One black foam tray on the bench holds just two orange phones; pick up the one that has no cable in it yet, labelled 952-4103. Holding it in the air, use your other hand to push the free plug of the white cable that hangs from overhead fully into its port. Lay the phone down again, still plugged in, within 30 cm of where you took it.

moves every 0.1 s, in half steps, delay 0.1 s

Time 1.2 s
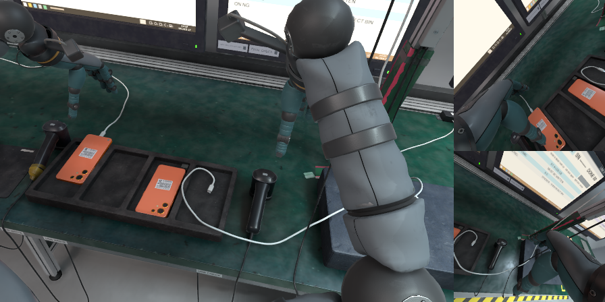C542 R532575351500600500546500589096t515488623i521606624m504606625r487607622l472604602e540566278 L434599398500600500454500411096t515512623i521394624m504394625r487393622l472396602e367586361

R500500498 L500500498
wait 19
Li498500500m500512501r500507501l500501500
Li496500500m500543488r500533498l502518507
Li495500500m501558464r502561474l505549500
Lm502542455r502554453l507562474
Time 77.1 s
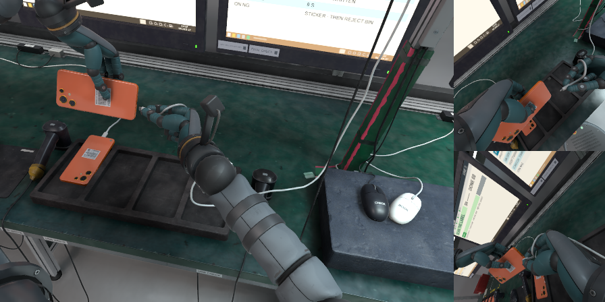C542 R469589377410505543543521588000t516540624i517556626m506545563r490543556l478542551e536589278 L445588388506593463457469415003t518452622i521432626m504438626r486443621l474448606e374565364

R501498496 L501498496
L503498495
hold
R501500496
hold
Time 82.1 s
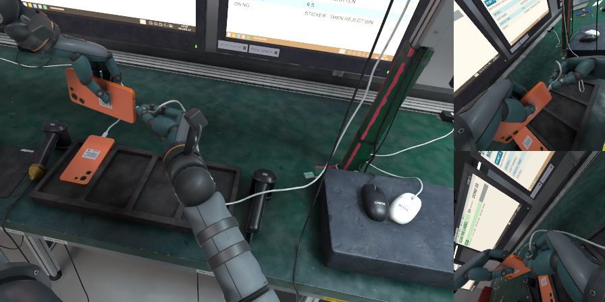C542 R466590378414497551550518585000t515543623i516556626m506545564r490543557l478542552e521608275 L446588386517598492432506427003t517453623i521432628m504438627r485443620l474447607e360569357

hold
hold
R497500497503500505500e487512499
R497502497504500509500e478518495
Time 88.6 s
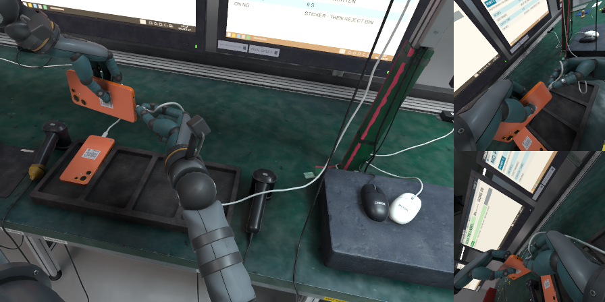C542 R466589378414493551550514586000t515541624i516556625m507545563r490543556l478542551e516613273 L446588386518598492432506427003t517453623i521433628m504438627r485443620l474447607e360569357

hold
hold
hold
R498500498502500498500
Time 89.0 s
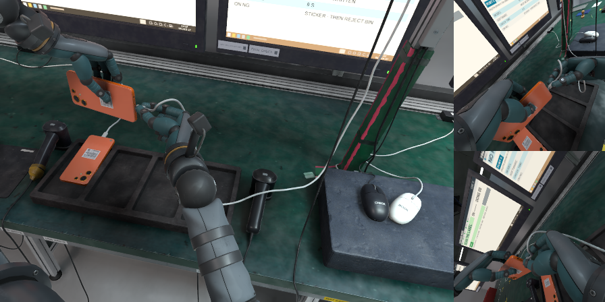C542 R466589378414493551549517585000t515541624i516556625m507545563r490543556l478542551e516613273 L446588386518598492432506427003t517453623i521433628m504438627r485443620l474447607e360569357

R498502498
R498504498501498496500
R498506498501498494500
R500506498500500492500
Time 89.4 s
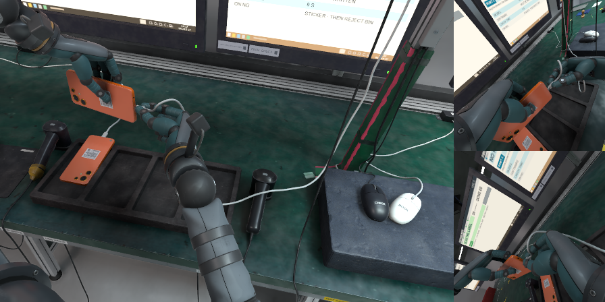C542 R466589378414494551549515586000t515541624i516556625m507545563r490543556l478542551e517612274 L446588386518598492432506427003t517453623i521433628m504438627r485443620l474447607e360569357

R500506498498500492500
hold
hold
hold
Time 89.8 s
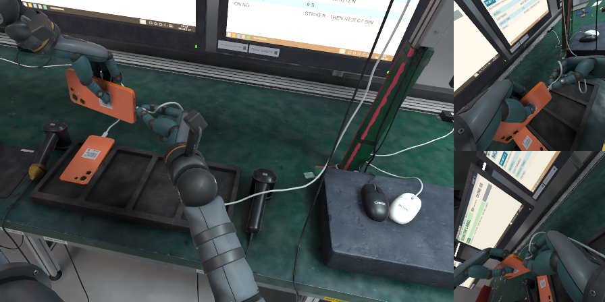C542 R466590378414498550550513586000t515541624i516556625m507545563r490543556l478542551e518612274 L446588386517598492432506427003t517453623i521433628m504438627r485443620l474448607e360569357

R497500497500502502500t502523490i504477490
R497502497503506503500t505535481i507465480m500500501l501500501
R497504497506508507500t506541475i509460473
R493504497507508513500t507541474i509459472m500500499e451532491
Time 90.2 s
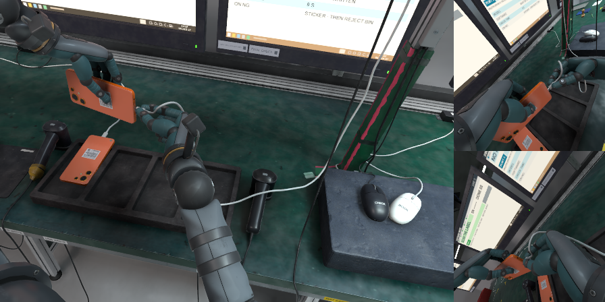C542 R466590378415496553552513585000t515541624i517555625m507545563r490543556l478542551e516613273 L446588386517598492432506427003t517453623i521433628m504438627r485443620l474448607e360569357

R492504500507508515500m500500499
R492504500507506513500t507540475l500500499
R490502500506504509500e459520499
R490502500504504507500t507538476i510457470
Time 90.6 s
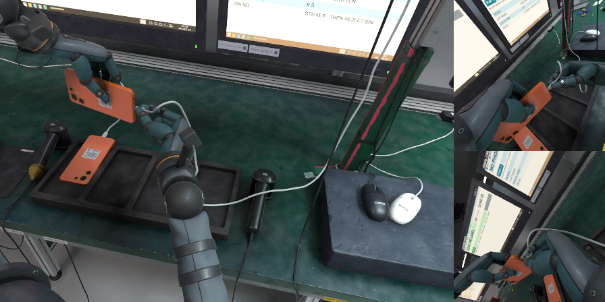C542 R465590378419485556555513583000t515543623i516557626m507545563r490543556l478542551e507619271 L445588386517598492432506427003t517453623i521433628m504438627r485443620l474448607e360569357

R492502500501502506500
hold
Rt506536477
hold
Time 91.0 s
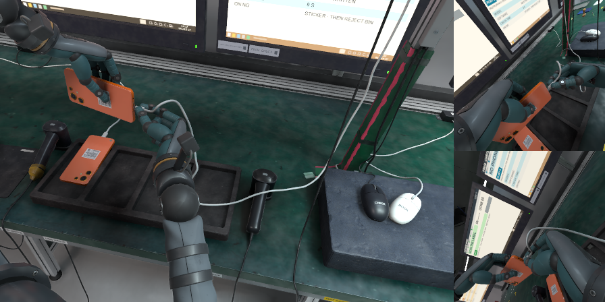C542 R465590379420482557556514582000t515544623i516558626m507545563r490543556l478542551e502621270 L445588386517598492433506426003t517453623i521433628m504438627r485443620l474448607e360569357

R494502499500500502500
R494504499504500509500
R494506499506500515500e473508498
R492508500506502517500
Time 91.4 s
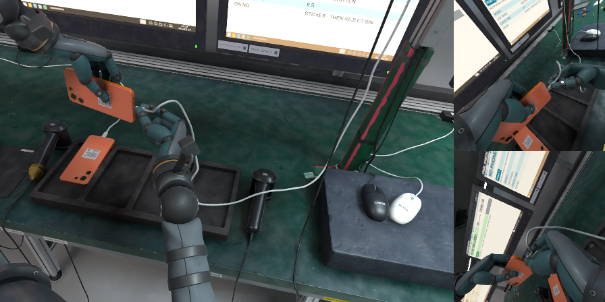C542 R465590379421477557555514582000t515545622i516558626m507545563r490543556l478542551e501622270 L445588386517598492433506426003t517453623i521433628m504438627r485443620l474448607e360569357

R489508498506504517500
R487506499505502513500 Lt501487494r502499502l500499500
R488504501504502507500t506534479i510455469
R484502502501502504500
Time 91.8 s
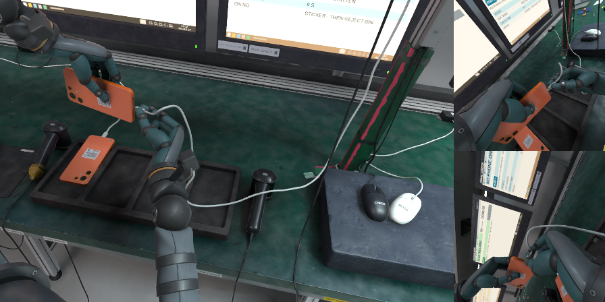C542 R464591379426467558556517581000t515545622i516559626m507545563r490543556l478542551e496623268 L445588386517598492433506426003t517453623i521433628m504438626r486443621l474448607e360569357

R484502502498502502500
L508498490500504498500
R488500501500500500500
hold
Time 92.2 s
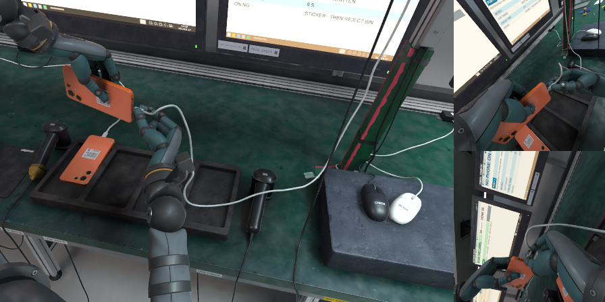C542 R464591379427466560557518580000t515545622i516559626m507545563r490543556l478542551e492624268 L445588387517598493433506426003t517454623i521433627m504438626r487442622l474447607e360568356

hold
R495500497t505527485i508460477
R501498496500496500500t504522489i507465482
R507498496500494500500t503518492i506469485
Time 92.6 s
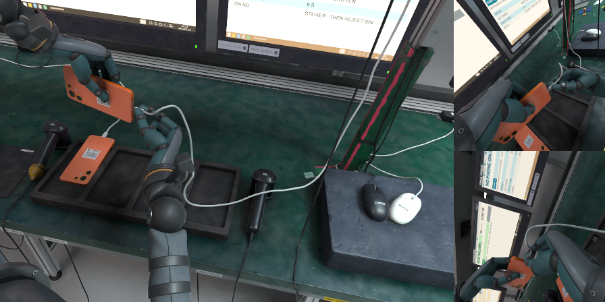C542 R464592379427466560557517580000t515545622i516559626m507545563r490543556l478542551e492624267 L445588386517598492432506426003t517453623i521433627m504438626r487442622l474447607e360569356

R509496496500492498500t502516493i505471487
R509496496499490494500t503517493i505474488
R511496495498488492500t502517494i504477490
R510498498498490492500t503517493
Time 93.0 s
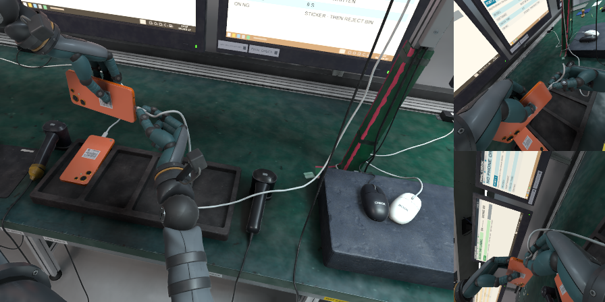C542 R466591378422469555553516584000t515541624i516556625m507545563r490543556l478542551e501622268 L446588386518598492432506427003t518453623i521433628m504438627r487442622l474447607e360569357

R510498498499492494500t503519492i503481492
hold
Rt502518493i502482492 Ll501501500
Lt498487494l501502500
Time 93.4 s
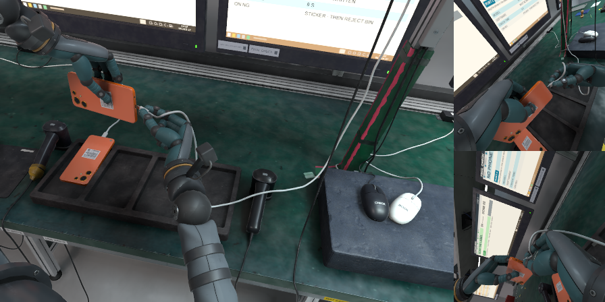C542 R468591378419472551549515586000t515541624i517556626m507545563r490543556l478542551e511617270 L446588386518598492432506427003t519453623i522432628m504438627r487442622l474446607e360569357

Ll502503499
Ri503482493 Lt497487494l502504499
hold
R502498498500500498500t502517494
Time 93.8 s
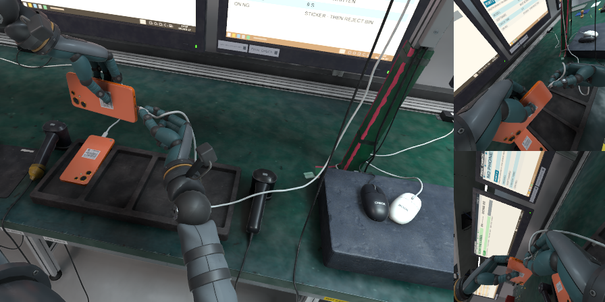C542 R468591378419472551549515586000t514541624i516556626m507545563r490543556l478542551e511617270 L446588386518598492432506427003t518453623i522432628m504438627r487442622l475448607e360569357

R501496496497500495500
R501494496494498491500
R501490496490496484500
R502488498489496480500
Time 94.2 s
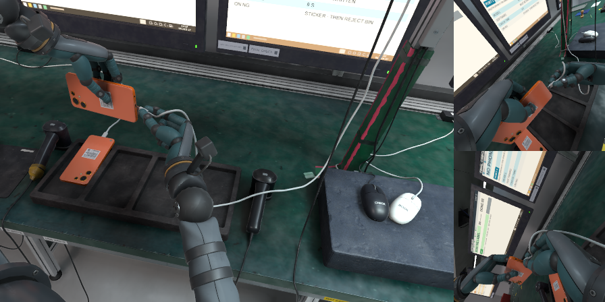C542 R468590378417478551549516586000t514541624i516556626m507545563r490543556l478542551e511617270 L446588386518598492432506427003t518453623i522432628m504438627r487442622l475449607e360569357

R502488498490498482500
R501492496493498487500
R499494496497498495500
hold
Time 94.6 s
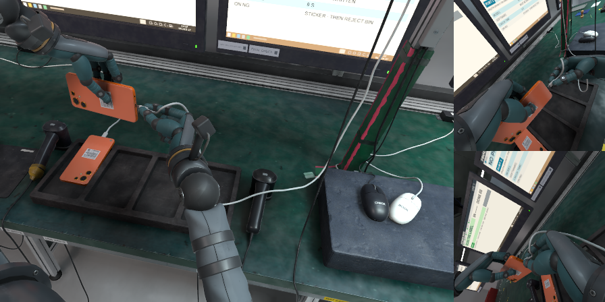C542 R468589378414491551549516586000t514541624i516556626m507545563r490543556l478542551e514615272 L446588386518598492432506427003t518453623i522432628m504438627r487442622l475449607e360569357

hold
hold
R500500500500500498500
R498500502499500496500
hold
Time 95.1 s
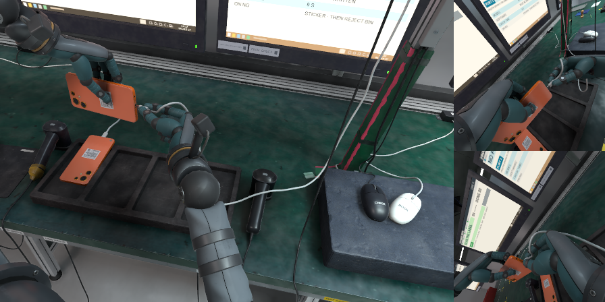C542 R468589378414493551549516586000t514541624i516556626m507545563r490543556l478542551e514615273 L446588386518598492432506427003t518453623i522432628m504438627r487442622l475449607e360569357

hold
hold
R501496496
R501494494
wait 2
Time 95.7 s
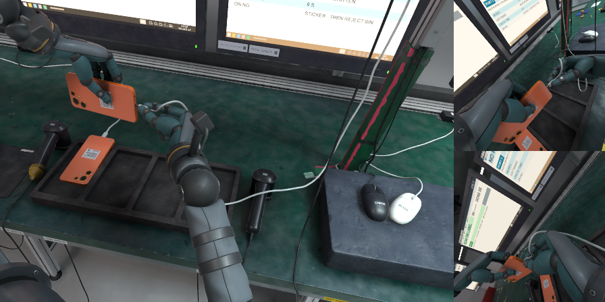C542 R467589378414494551549516586000t514541624i516556626m507545563r490543556l478542551e514614273 L446588386518598492432506427003t518453623i522432628m504438627r487442622l475449607e360569357

hold
R500500498
hold
R500500498
R500500498
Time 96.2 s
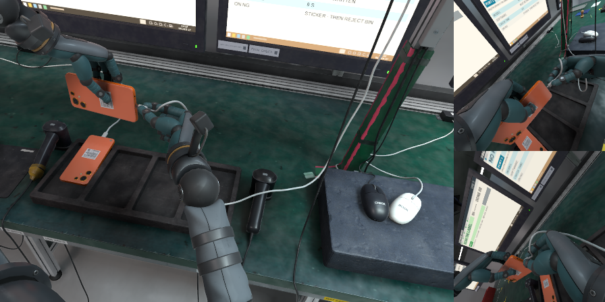C542 R467589378414494551549516586000t514541624i516556626m507545563r490543556l478542551e514614273 L446588386518598492432506427003t518453623i522432628m504438627r487442622l475449607e360569357

R498500498
hold
R498500498
hold
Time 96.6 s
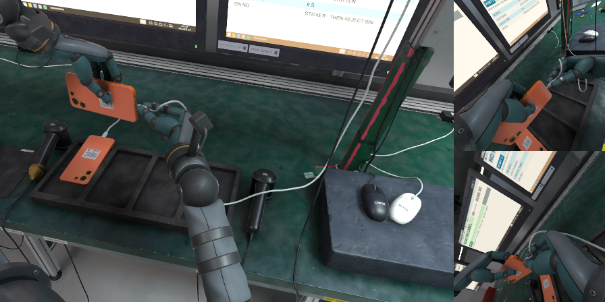C542 R467589378414494551549516586000t514541624i516556626m507545563r490543556l478542551e514615273 L446588386518598492432506427003t518453623i522432628m504438627r487442622l475449607e360569357

R496498499
R496498499
R494500499
R494500499
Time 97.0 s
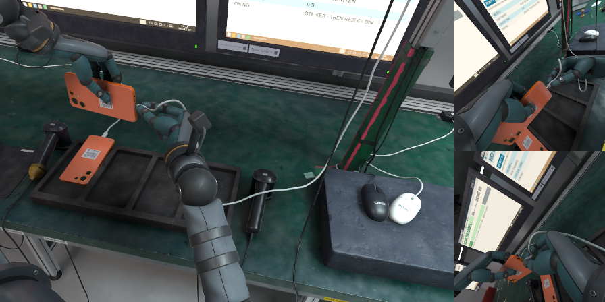C542 R466589379414494551549516586000t514541624i516556626m507545563r490543556l478542551e513615274 L446588386518598492432506427003t518453623i521432628m504438627r487442622l475449607e360569357

hold
hold
R496502499505492503500
R497504503510484506500
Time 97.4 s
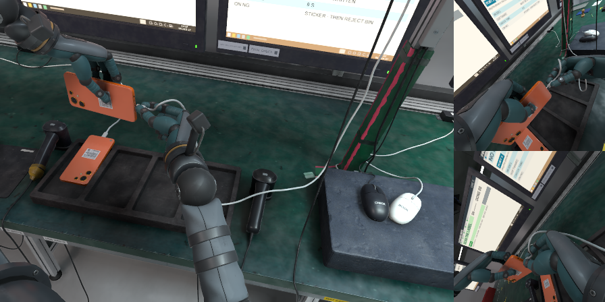C542 R466589379414493550549515586000t514541624i516556626m507545563r490543556l478542551e513615274 L445588386517598492432506427003t518453623i521432628m504438627r487442622l475449607e360569356

R500504502513490503500
R500502500514498499500
R497500497516498496500
R497500497515498494500
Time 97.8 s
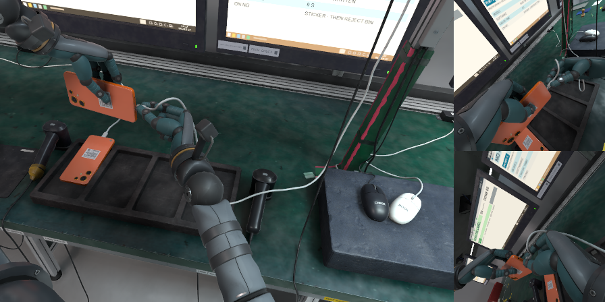C542 R466589379411488544543507590000t515541624i516556626m507545563r490543556l478542551e520610275 L446588386517598492432506427003t518454623i521432628m504439626r487442622l475450607e360569357

R498500498509500496500
hold
R497500497502500500500
hold
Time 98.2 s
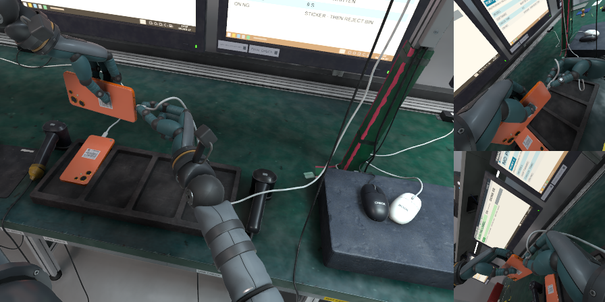C542 R466590379410487543543501590000t515541624i516556626m507545563r490543556l478542551e523607276 L446588386517598492432506427003t518453623i521432628m504439626r487442622l475450607e360569357

R497498497
R497498497498500502500
R497498497492500508500
R499500496483500514500
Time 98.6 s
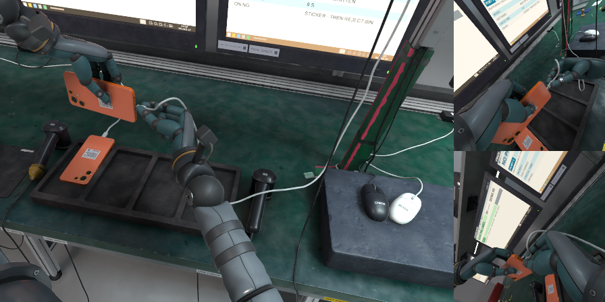C542 R466590379411487543543503590000t515541624i516556626m507545563r490543556l478542551e523607276 L446588386517598492432506427003t518453623i521432628m504439626r487442622l475450607e360569357

R499500494482502519500
R499502494482502520500
R497502497484502518500
R496500499487500513500
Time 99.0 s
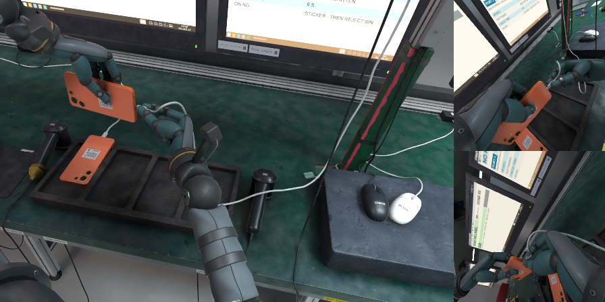C542 R467590379413481546542521588000t515541624i516556626m507545563r490543556l478542551e517612274 L446588386517598492432506427003t518453623i521432628m504439626r487442622l475450607e360569357

R493498497488500511500
R493500497492500508500
hold
R496498499498500502500
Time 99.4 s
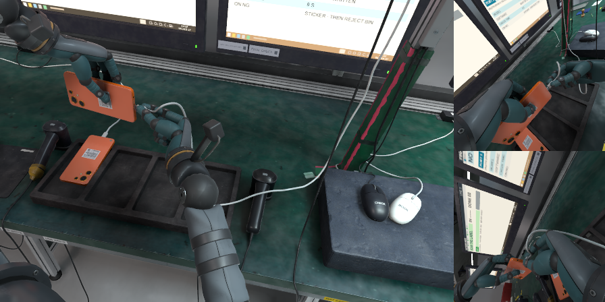C542 R466590379415478548541530586000t515541624i516556626m507545563r490543556l478542551e513615273 L445588386517598492432506427003t518454623i521433628m504439626r487442622l475450607e360569357

hold
hold
R495500497
R495500497502500498500
R495498497511498493500
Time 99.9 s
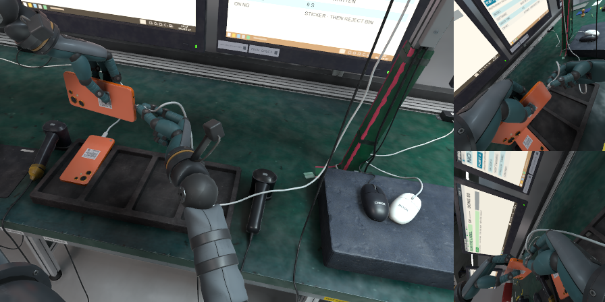C542 R466590379415478548541531586000t515541624i516556626m507545563r490543556l478542551e512615273 L445588386517598492432506427003t518454623i521432628m504439626r487442622l475450607e360569356

R497498497521498491500
R498500498523500491500
R498500498518502490500
R495500497515502493500
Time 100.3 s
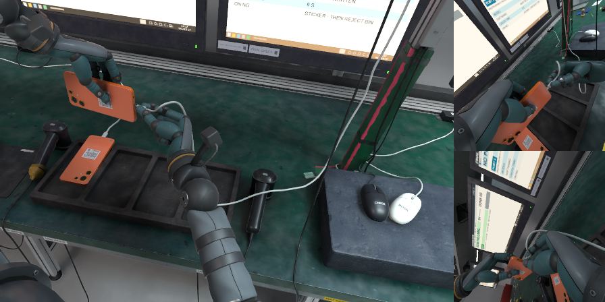C542 R466590379414477545542516589000t515541624i516556626m507545563r490543556l478542551e517613274 L445588386517598492432506427003t518454623i521433628m504439626r487442622l475450607e360569356

R495500497511500495500
R495498497507500496500
hold
hold
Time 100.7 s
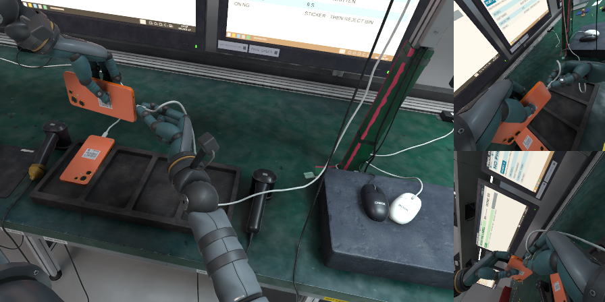C542 R466590379413477544544509590000t515541624i516556626m507545563r490543556l478542551e519610274 L445588386517598492432506427003t518454623i521433628m504439626r487442622l475450607e360569356

R497496497496498491500
R497494497494498483500
R497492497497498480500
R497494497501498479500
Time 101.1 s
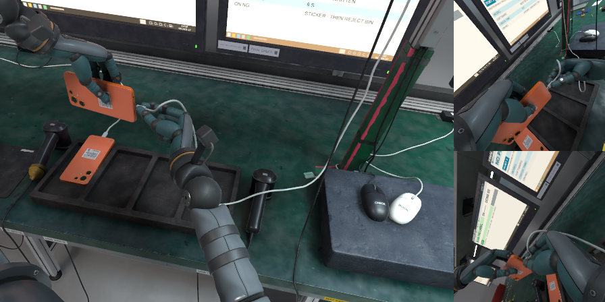C542 R466590379412484544543508590000t515541624i516556626m507545563r490543556l478542551e519610274 L445588386517598492432506427003t518454623i521433628m504439626r487442622l475450607e360569356

R499494496507498484500
R497496497511496487500
R497498497516496490500
R498498498519498492500
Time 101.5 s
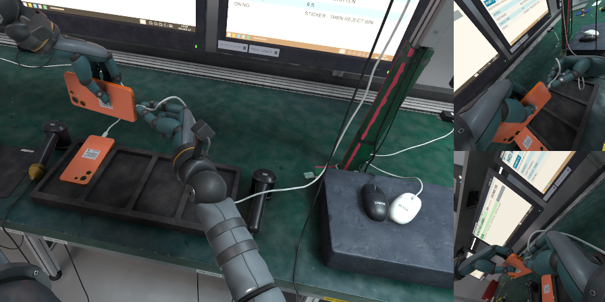C542 R466589379409494542542497591000t515541624i516556626m507545563r490543556l478542551e523606276 L446588386517598492432506427003t518454623i521433627m504439626r487442622l475450607e360569357

R498498498517498494500
R498500498517498494500
R498500498515498493500
R497498497513498493500
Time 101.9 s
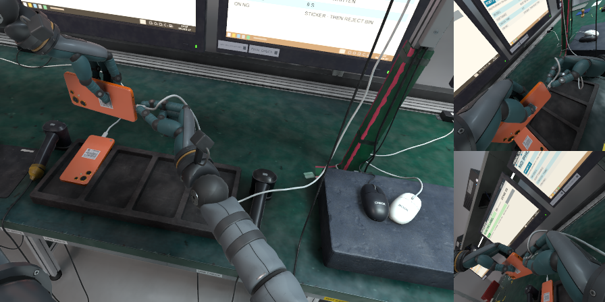C542 R466589379409493540540483590000t516541624i516556626m507545563r490543556l478542551e529600279 L446588386517598492432506427003t517454623i521433627m504439626r487442622l475450607e360569356

hold
R497498497504500499500
hold
hold
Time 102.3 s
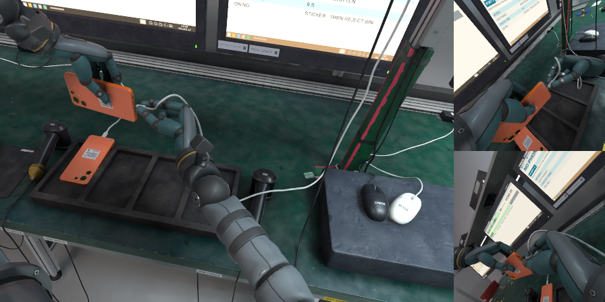C542 R466589379408493539540478589000t516541624i516556626m507545563r490543556l478542551e530597280 L446588386517598492432506427003t517454623i521433627m504439626r487442622l475450607e360569356

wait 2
R495500497492504510500t503528487i506471486m500500501l500500501
R495502495484508520500t505540475i509460474
R494502493483510524500t506542473i510458471
R494502493483510526500
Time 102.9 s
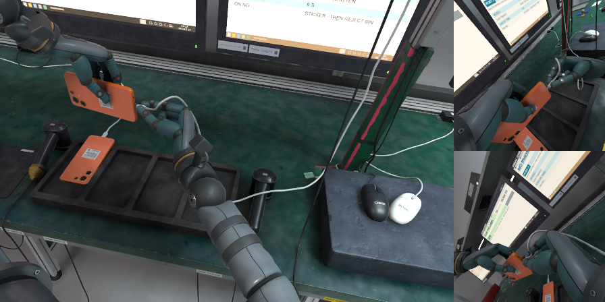C542 R466589379410489542544487589000t516542624i516556626m507545563r490543556l478542551e526604277 L446588386517598492432506427003t518454623i521433627m504439626r487442622l475450607e360569356

R495504495483508524500m500500499l501500500
R495504497486508522500
R493502497491506516500
R491502498498506511500
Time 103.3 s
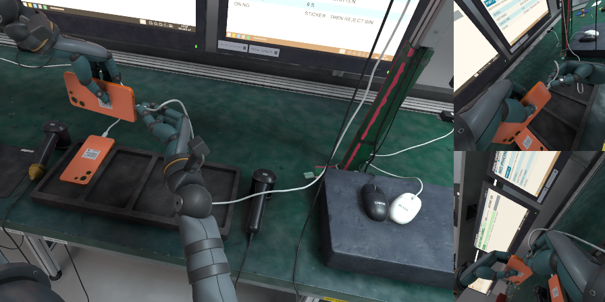C542 R466590379416479550550506586000t516545623i516558626m507545563r490543556l478542551e507619271 L445588386517598492432506427003t518454623i521433627m504439626r487442622l475450607e360569357

R488502501504506509500
R486502501504506507500
hold
R491498498500500502500t505536476
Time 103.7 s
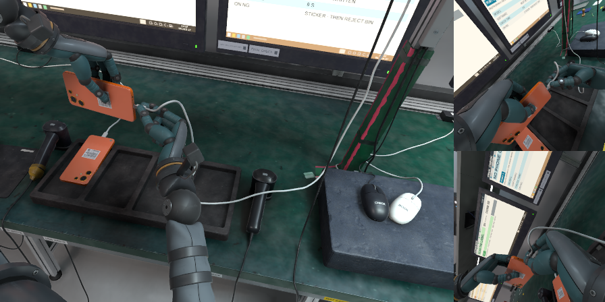C542 R465590379420473554554509584000t516546622i516560626m507545563r490543556l478542551e499622270 L445588386517598492432506427003t517454623i521433627m504439626r487442622l475450607e360569356

R491498498
hold
hold
R495498497503504493500
